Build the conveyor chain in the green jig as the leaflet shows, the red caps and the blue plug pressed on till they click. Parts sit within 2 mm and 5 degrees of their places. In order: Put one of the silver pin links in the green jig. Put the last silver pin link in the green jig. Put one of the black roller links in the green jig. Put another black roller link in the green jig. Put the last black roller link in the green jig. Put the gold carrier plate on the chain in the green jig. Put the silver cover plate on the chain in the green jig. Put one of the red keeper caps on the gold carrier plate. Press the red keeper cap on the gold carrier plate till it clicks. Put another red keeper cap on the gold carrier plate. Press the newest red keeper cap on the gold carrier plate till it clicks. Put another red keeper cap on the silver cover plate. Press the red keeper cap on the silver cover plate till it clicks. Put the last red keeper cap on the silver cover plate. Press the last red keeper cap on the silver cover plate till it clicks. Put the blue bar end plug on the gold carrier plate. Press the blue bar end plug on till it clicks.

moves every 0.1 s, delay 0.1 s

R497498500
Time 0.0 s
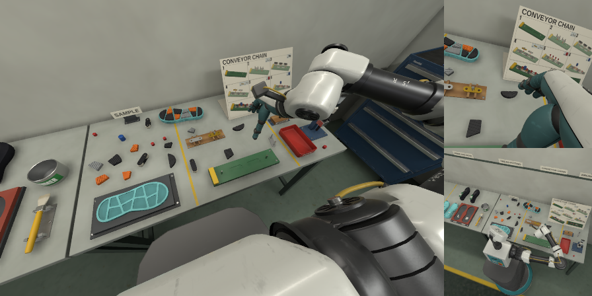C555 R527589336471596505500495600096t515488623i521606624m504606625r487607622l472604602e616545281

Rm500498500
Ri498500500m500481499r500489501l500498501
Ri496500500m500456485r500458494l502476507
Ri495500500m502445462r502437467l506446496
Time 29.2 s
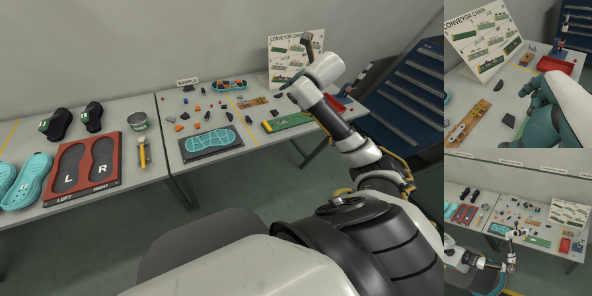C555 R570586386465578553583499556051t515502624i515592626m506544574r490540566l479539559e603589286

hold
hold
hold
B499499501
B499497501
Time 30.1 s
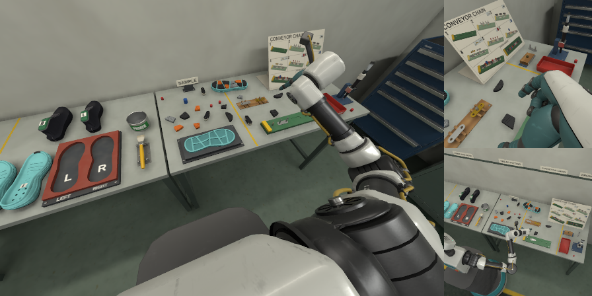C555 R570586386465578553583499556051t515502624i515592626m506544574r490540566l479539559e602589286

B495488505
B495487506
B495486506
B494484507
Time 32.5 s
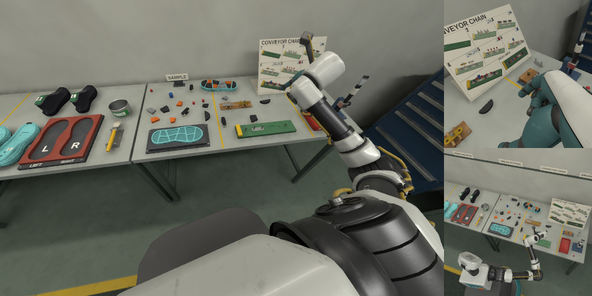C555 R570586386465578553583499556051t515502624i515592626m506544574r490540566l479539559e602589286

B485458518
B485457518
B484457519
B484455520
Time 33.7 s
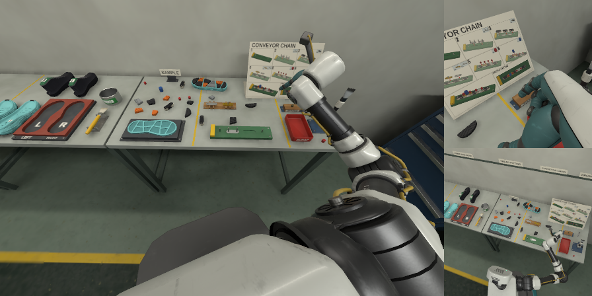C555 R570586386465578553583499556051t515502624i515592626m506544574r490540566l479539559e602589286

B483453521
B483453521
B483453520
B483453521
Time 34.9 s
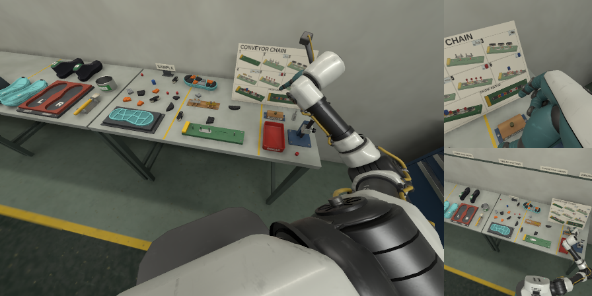C555 R570586386465578553583499556051t515502624i515592626m506544574r490540566l479539559e602589286

B484456519
B484457519
B485458519
B485458518
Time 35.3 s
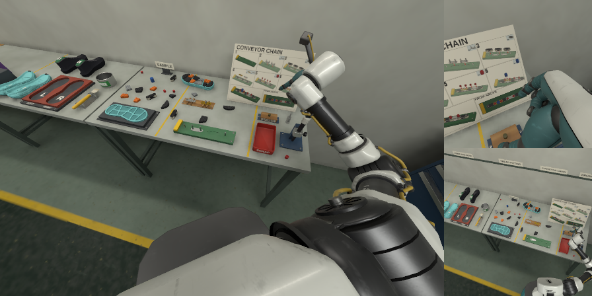C555 R570586386465578553583499556051t515502624i515592626m506544574r490540566l479539559e604589287

B485459518
B485460517
B486460518
B487462517
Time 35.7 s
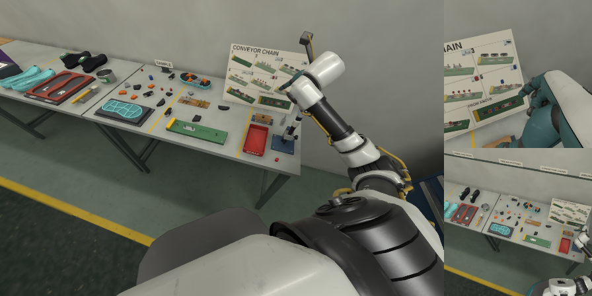C555 R570586386465578553583499556051t515502624i515592626m506544574r490540566l479539559e604589287

B487463516
B486464516
B487465515
B487466515
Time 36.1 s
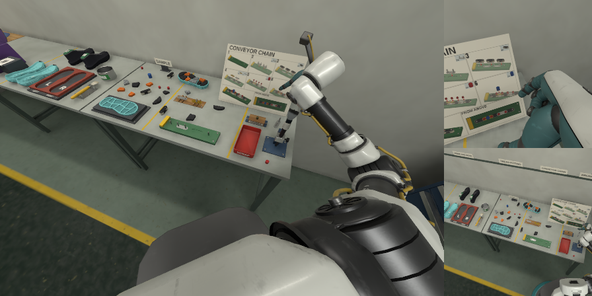C555 R570586386465578553583499556051t515502624i515592626m506544574r490540566l479539559e603589286

B488467514
B489469514
B489470513
B489472513
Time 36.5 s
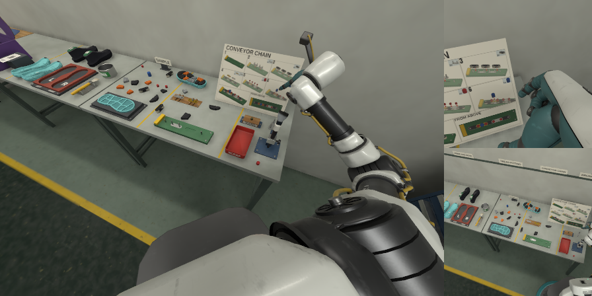C555 R570586386465578553583499556051t515502624i515592626m506544574r490540566l479539559e602589286

B490473512
B491474512
B491476511
B491477510
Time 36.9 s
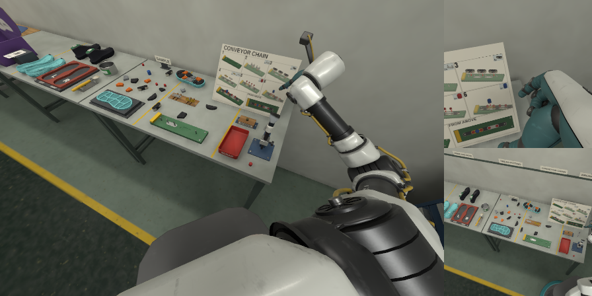C555 R570586386465578553583499556051t515502624i515592626m506544574r490540566l479539559e603589286

B492478509
B493480509
B493481508
B493483507
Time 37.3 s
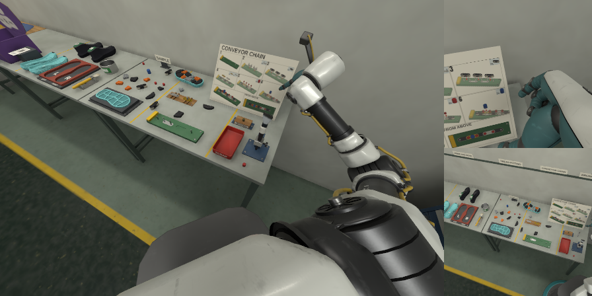C555 R570586386465578553583499556051t515502624i515592626m506544574r490540566l479539559e603589286

B494485507
B495486507
B496488505
B496489504
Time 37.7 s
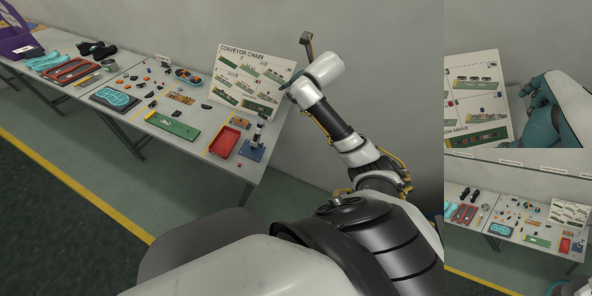C555 R570586386465578553583499556051t515502624i515592626m506544574r490540566l479539559e602589286

B496491504
B497493504
B498494503
B499496502
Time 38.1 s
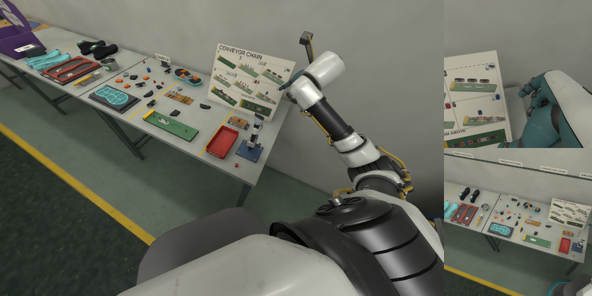C555 R570586386465578553583499556051t515502624i515592626m506544574r490540566l479539559e601589286

B499498501
hold
hold
hold
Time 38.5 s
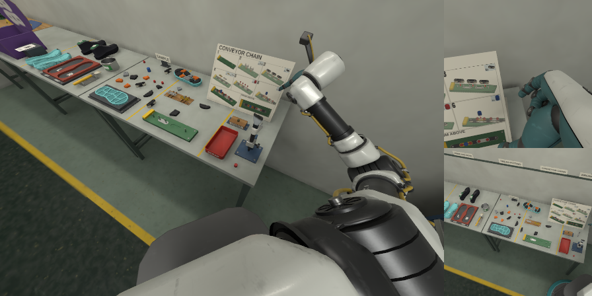C555 R570586386465578553583499556051t515502624i515592626m506544574r490540566l479539559e602589286

hold
R494510499500498500500
R489523497501496501500
R484537496501494501500
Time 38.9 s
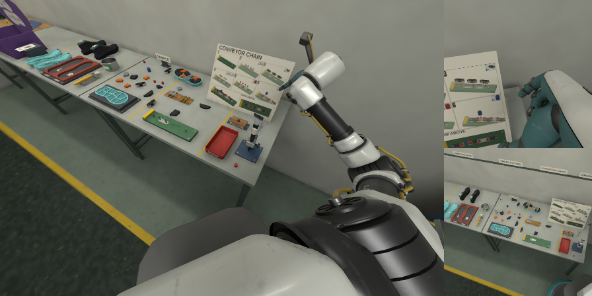C555 R569589386464578552582499557051t515502624i515592626m506544574r490540566l479539559e602591284

R481544495502492501500
R479549495502492502500
R479550494502492502500
R479549494501492502500
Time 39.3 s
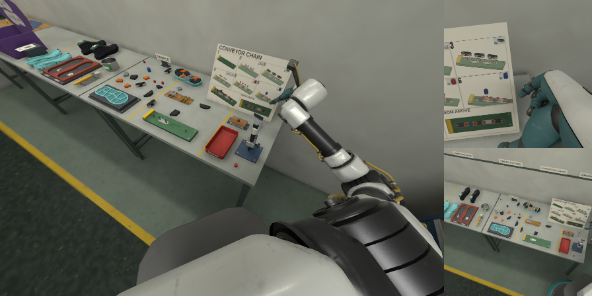C555 R561607384458576550576500565051t515502624i515592626m506544574r490540566l479539559e597603276

R480549495501491501500
R482547496501493501500
R485545496501494501500
R491536497
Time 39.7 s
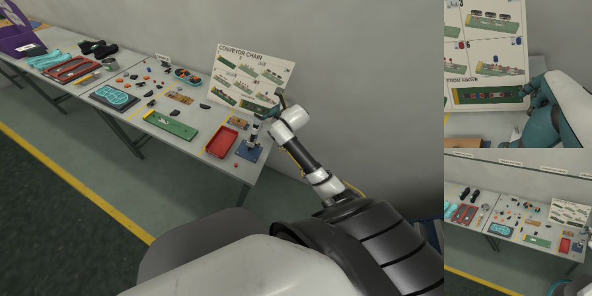C555 R555625382452574546569500572051t515502624i515592626m506544574r490540566l479539559e589613270

R496529498
R498515499
hold
hold
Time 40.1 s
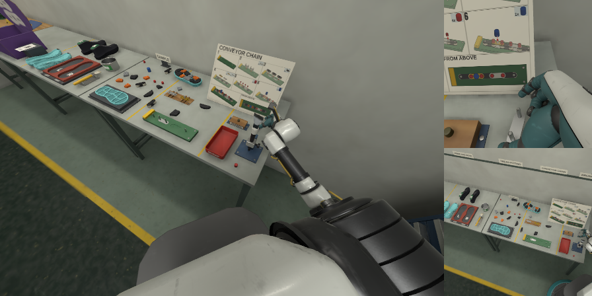C555 R552637382450574545567500574051t515502624i515592626m506544574r490540566l479539559e583619265

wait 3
R500498499
hold
hold
R500498500
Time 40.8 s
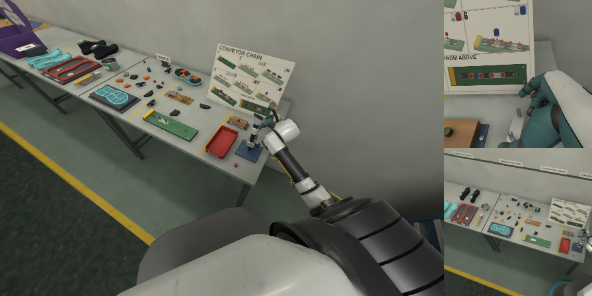C555 R553637382450574545567500574051t515502624i515592626m506544574r490540566l479539559e583619265

hold
hold
R499505501500499500500t500506500i500497499
R500510503500498500500
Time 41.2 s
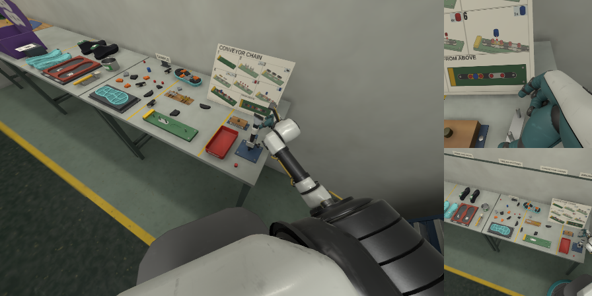C555 R553638382450574545567500574050t515503624i515591626m506544574r490540566l479539559e583619266

R500514503t500505500i500496500
R499512502501499500500t500505500i500494500
R499509500t500505500i500494500
R499504499i500495500
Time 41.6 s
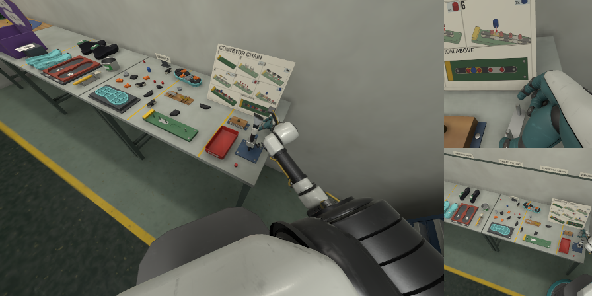C555 R553643383449574544565500576039t515510624i515585625m506544574r490540566l479539559e581621265

R499501499t500504500i500495500
Rt500503500i500495500
Rt500503500i500495500
Rt500503500i500495500
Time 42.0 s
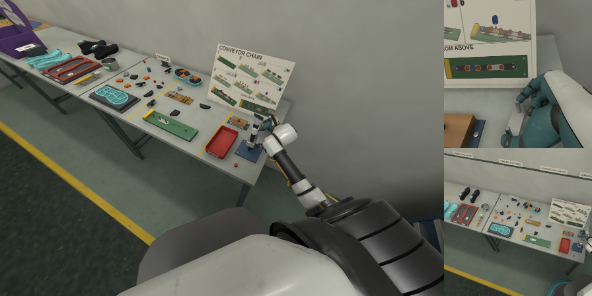C555 R553644383449574545565500576033t515513624i515579625m506544574r490540566l479539559e581621265

Rt500504500i500495500
Rt501503500i501497500r500500499
Rt501507499i501493499m500500498r500500497l500501498
Rt501508499i501492499m500500497l500500497
Rt501510499i501491499m500500497r500500497
R499491499m500500497r500500497l501500498
R499478499t500509499m500500497r500500497l501501498
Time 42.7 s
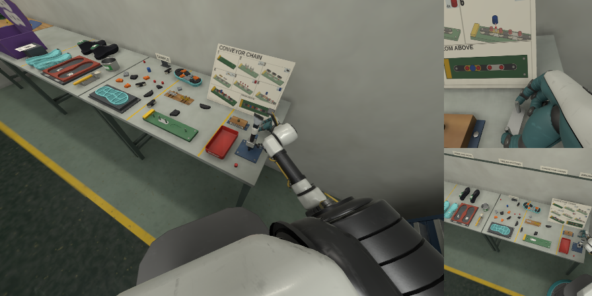C555 R553643383449574544565500576030t515515624i515577625m506544570r490540563l479539556e581621265

R502463503m500500497r500500497l501501498
R506453508
R510449514m500500497r500500497l500500498
R514449519
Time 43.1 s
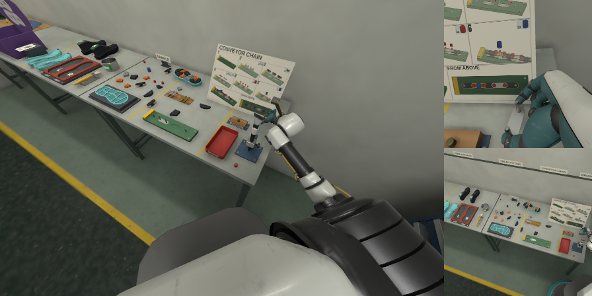C555 R555627386449573545566500576030t515515624i515577625m506544567r491540560l479540554e589613271

R516449519500503500500t501509499m500500497r500501498l500500498
R518449512500507500500
R519447503500512500500m500501498r499501499l500501499
R520446495500517500500
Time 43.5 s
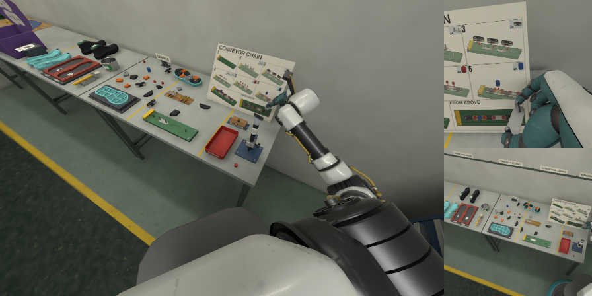C555 R563607391453574549572500570030t515515624i515577625m506544564r490541558l479540552e596602280

R520448489500521500500m500501499r499501499l500501499
R518450484500522500500
R516455483500522500500
R513464485500518499500r500502499
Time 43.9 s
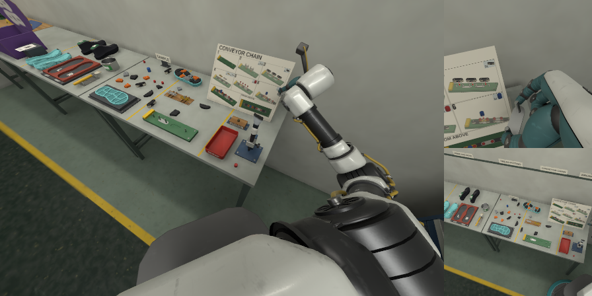C555 R570590388466573559587500549031t515515624i515577625m506545563r490541557l478541551e598596284

R508477490500512499500
R503489495500506500500
hold
hold
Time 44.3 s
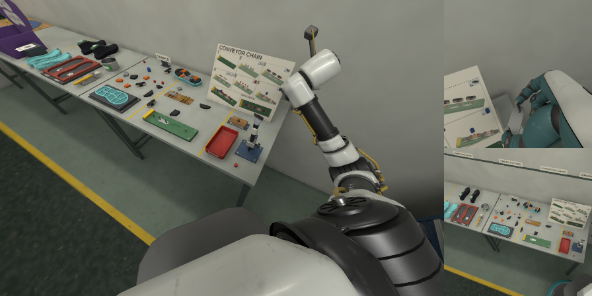C555 R574582385476573563593500536031t515515624i515577625m506545563r490543556l478541551e594597289

hold
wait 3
R497498499
hold
hold
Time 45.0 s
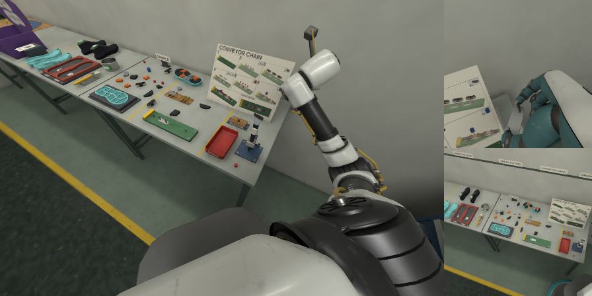C555 R574582385475573563593500536031t515515624i515577625m506545563r490543556l478541551e593597290

hold
hold
B501502499
B502506498
Rt502509499i500491499 B504511496
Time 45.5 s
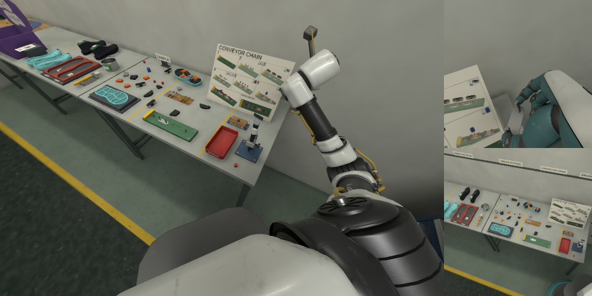C555 R573582385475573563593500536031t515515624i515577625m506545563r490543556l478541551e592598290

B506515494
B508519492
B509524491
B510528489
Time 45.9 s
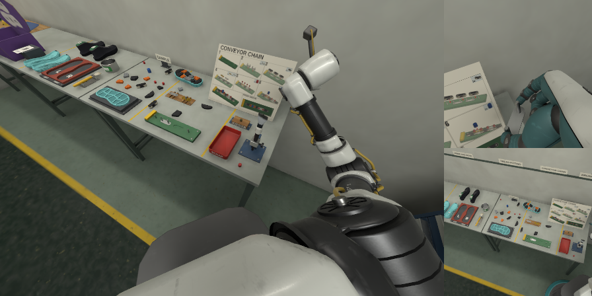C555 R573582384475573563593500536031t516515624i514577625m506545563r490543556l478541551e593598290

B512532487
B514535486
B516539485
R498499501 B517542483
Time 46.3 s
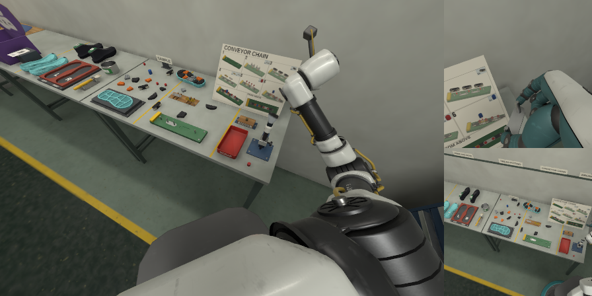C555 R573582384475573563593500536031t516515624i514577625m506545563r490543556l478541551e594598291

B519547481
Rt500509499 B519549480
B521553479
B522556478
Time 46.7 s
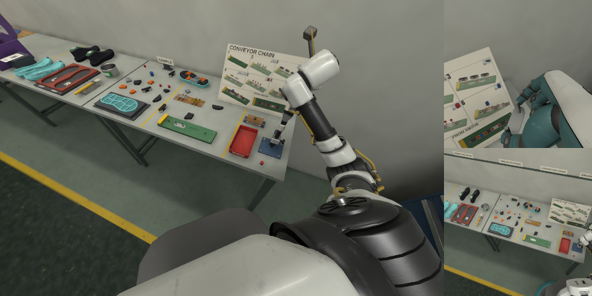C555 R573582384475573563593500536031t516515624i514577625m506545563r490543556l478541551e595598291

B524559477
B525561476
B525563475
B526566474
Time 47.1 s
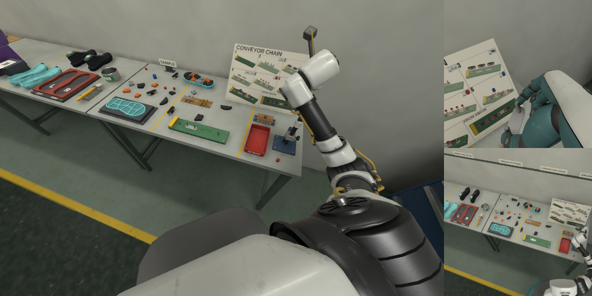C555 R573582385475573563593500536031t516515624i514577625m506545563r490543556l478541551e596598291

Rt499509499i502490499 B527567473
B528567473
B528569472
B529571471
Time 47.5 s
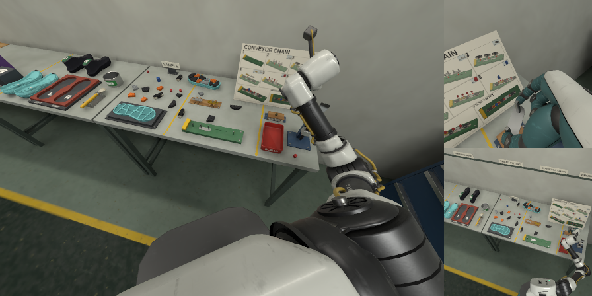C555 R573582385475573563593500536031t514515624i515577625m506545563r490543556l478541551e593598290

B529571471
B529571472
B530573471
B529572471
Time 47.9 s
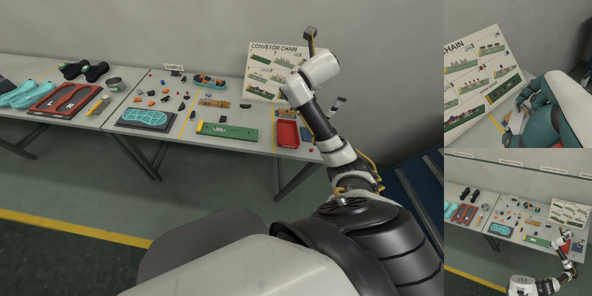C555 R573582385475573563593500536031t514515624i515577625m506545563r490543556l478541551e596598291

B529572471
Rt502509500 B529571472
B529570472
B528569473
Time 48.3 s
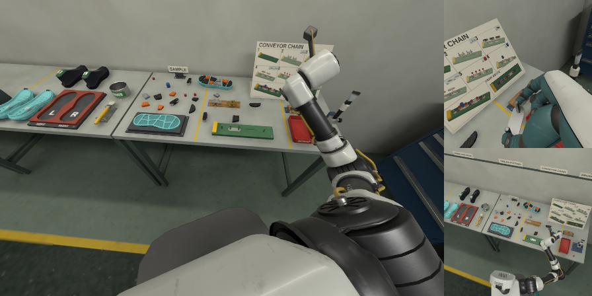C555 R574582385475573563593500536031t515515625i515576625m506545563r490543556l478541551e593598290

B527567474
B526566474
B526564474
B524560475
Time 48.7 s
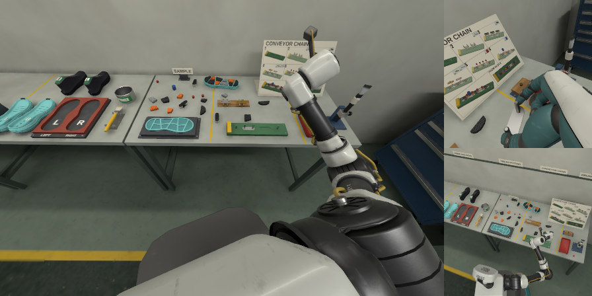C555 R574582385475573563593500536031t515515625i515576625m506545563r490543556l478541551e596598291

B524559476
B523556478
B521554479
B520551480
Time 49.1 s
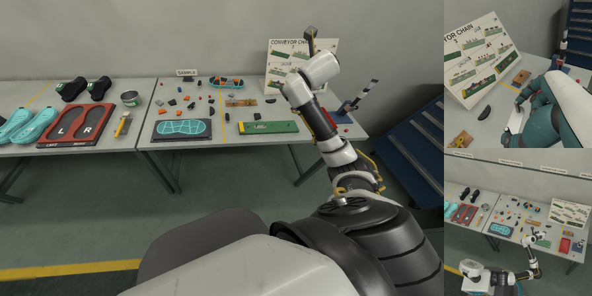C555 R574582385475573563593500536031t515515625i515576625m506545563r490543556l478541551e596597290

B519548481
B518544482
B516540484
B514537485
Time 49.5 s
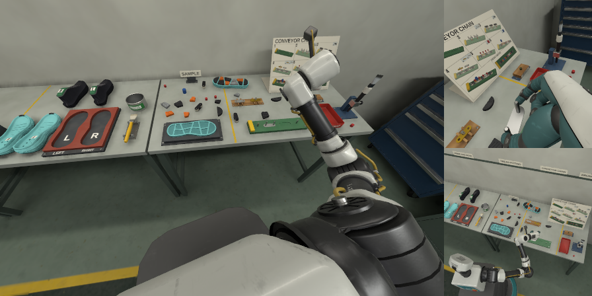C555 R574582385475573563593500536031t515515625i515576625m506545563r490543556l478541551e596597290

B512532487
B511529488
B510525490
B508521492
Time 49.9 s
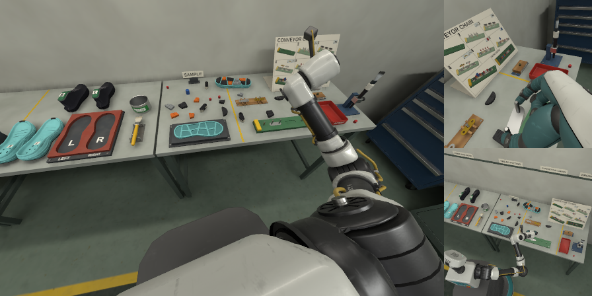C555 R574582385476573563593500536031t515515625i515576625m506545563r490543556l478541551e594597290

B507517494
B505512495
B503508497
hold
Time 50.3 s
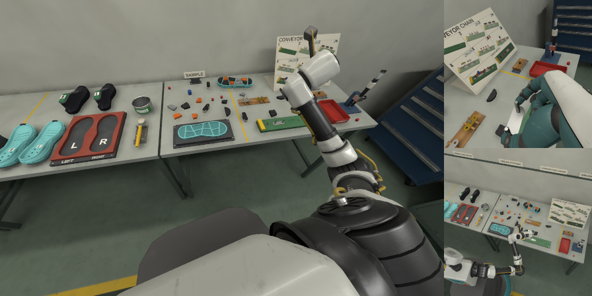C555 R574582385476573563593500536031t515515625i515576625m506545563r490543556l478541551e594597289

hold
hold
hold
hold
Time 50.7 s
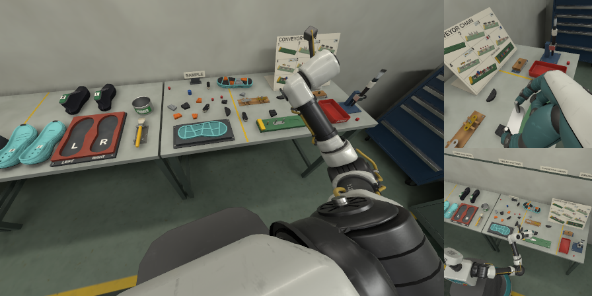C555 R574583385475573563593500536031t515515625i515576625m506545563r490543556l478541551e593597290

hold
hold
hold
hold
R505509501500501500500
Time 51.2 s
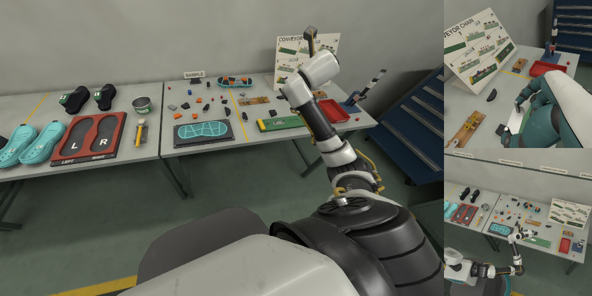C555 R573582385475573563593500536031t515515625i515576625m506545563r490543556l478541551e593598290

R511520504500502500500
R518532506500503500500
R522538507500504500500
R525542508500505500500
